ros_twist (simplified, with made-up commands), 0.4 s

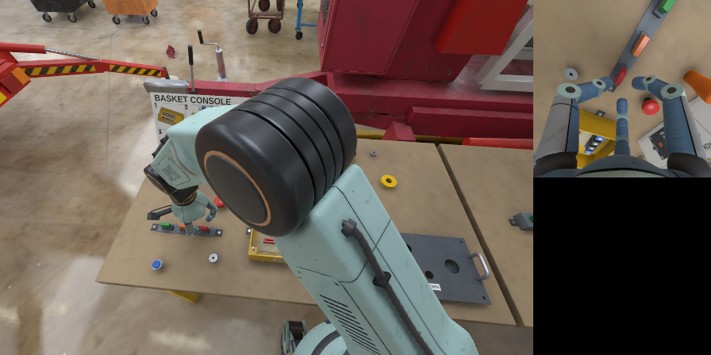R 300 441 73, 0 0 -100, 100 1 0, 33, tips 0 -24 146, 21 12 146, -21 12 147. Base. Camera 41 216 701, 57 5 -82, 10 -100 0

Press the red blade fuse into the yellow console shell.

twist: {linear: {x: 0.003, y: 0.003, z: -0.081}, angular: {x: 0.00, y: 0.00, z: 0.00}}
gripper: {position: 0.033}
thumb: {thumb_x: 0.000, thumb_y: 0.000, thumb_z: 0.000}
index: {index_x: 0.000, index_y: 0.000, index_z: 0.000}
middle: {middle_x: 0.000, middle_y: 0.000, middle_z: 0.000}
cmd_vel: {linear: {x: 0.000, y: 0.000}, angular: {z: 0.000}}
